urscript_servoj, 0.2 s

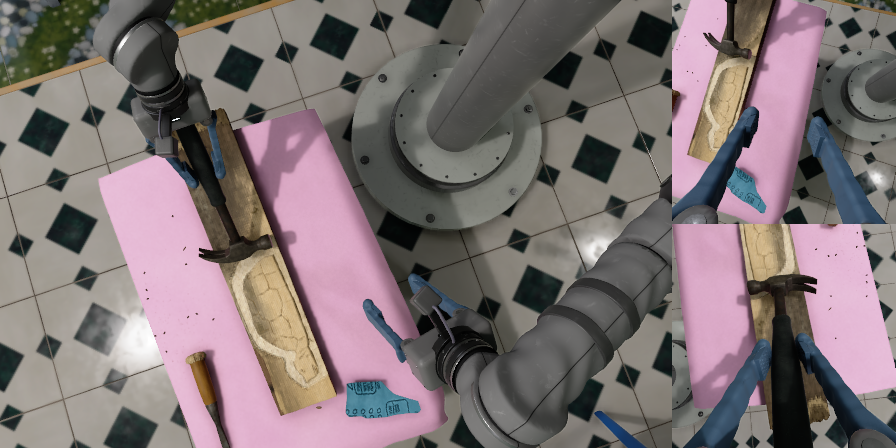R joints 20 43 -44 85 -133 59 -58, 519 -258 635, 28 39 -88, 87 -49 6, 29. L joints 17 9 -11 90 88 -126 129, 484 103 723, -7 -51 -86, -92 37 -15, 60. Camera 518 20 1453, -9 -7 -99, -64 77 0
servoj([0.3510, 0.7581, -0.7623, 1.4833, -2.3149, 1.0347, -1.0115]) # right
rq_move(196) # right
servoj([0.3003, 0.1539, -0.1997, 1.5749, 1.5360, -2.1935, 2.2527]) # left
rq_move(131) # left

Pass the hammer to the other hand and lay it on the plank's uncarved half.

servoj([0.3204, 0.7355, -0.7491, 1.4248, -2.2719, 0.9640, -1.0639]) # right
rq_move(254) # right
